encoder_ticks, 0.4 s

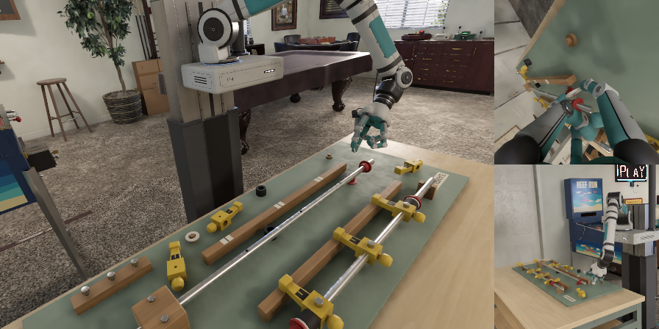R joints -38 61 86 -32 70 48, 506 186 78, -6 -69 -72, 97 11 -19, 39, tips 0 28 99, 21 -7 151, 16 22 108, -16 22 108, -21 -7 152. Torso joints 771. Base. Camera 865 -600 452, -67 58 -47, 67 74 -6
1619,2737,3026,1679,2841,2598,39,0,28,99,21,-7,151,16,22,108,-16,22,108,-21,-7,152,771,0,0,2048

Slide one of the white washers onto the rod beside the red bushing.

1627,2738,3007,1681,2836,2385,39,0,28,100,13,-6,148,16,22,108,-16,22,108,-13,-6,149,771,0,0,2048
